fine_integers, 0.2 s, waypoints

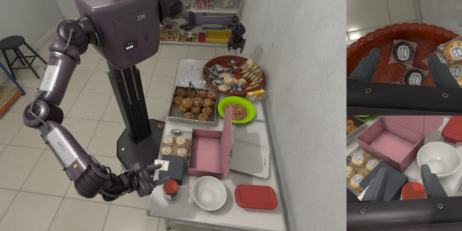R 558 -212 240, 12 85 -51, 99 -14 0, 50. L 111 784 134, -20 38 -90, 89 46 -1, 73. Base. Camera 852 -371 971, -51 39 -77, 63 77 -3
55785,-21190,23975,-17242,-14961,-9757,4980,11063,78390,13361,-14227,-23391,-3170,7303,0,0,0

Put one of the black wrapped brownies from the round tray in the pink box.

55792,-21153,23971,-17249,-14965,-9746,4980,10622,79061,3478,-14249,-23351,-3192,7303,9,56,-10
